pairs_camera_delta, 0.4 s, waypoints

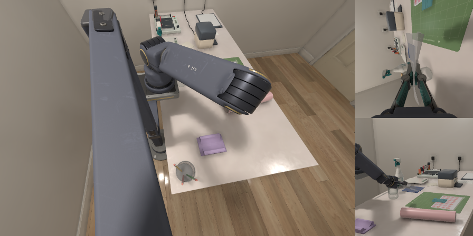R 181 -237 683, -17 -59 79, 8 79 60, 1. Camera 637, 0 -47 -89

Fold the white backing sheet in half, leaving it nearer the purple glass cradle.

position x=-52 y=+66 z=+3 rotation rx=+18.6 ry=-2.8 rz=+1.9 grip=-1
